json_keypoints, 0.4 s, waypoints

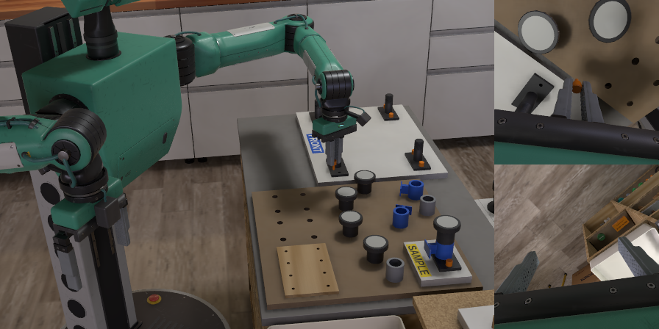R 424 -511 331, 0 0 -100, 0 100 0, 110. L 501 307 110, -1 -1 -100, -48 -88 1, 13. Base. Camera 1037 -1128 942, -42 77 -48, 89 46 -5
{"right": {"points": [423.7, -511.5, 451.2, 423.6, -576.3, 331.1, 423.5, -446.3, 331.4]}, "left": {"points": [502.0, 307.9, 230.3, 493.4, 292.4, 110.5, 509.1, 320.9, 110.1]}, "base": [0.0, 0.0, 0.000]}

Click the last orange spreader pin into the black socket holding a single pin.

{"right": {"points": [423.9, -512.0, 450.7, 423.8, -576.8, 330.6, 423.8, -446.8, 330.7]}, "left": {"points": [490.1, 381.2, 208.1, 484.9, 371.7, 88.2, 494.4, 389.3, 88.0]}, "base": [0.1, -0.1, 0.000]}
